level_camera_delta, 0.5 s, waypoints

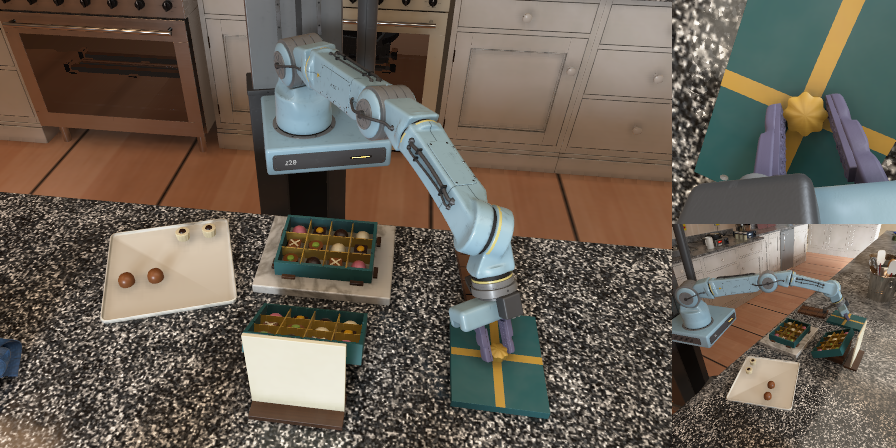R 273 730 556, 23 83 -50, -91 0 -41, 31. Base. Camera 761, 0 65 76, 100 0 0

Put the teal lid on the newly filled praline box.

R490449510500513500471 B500500500
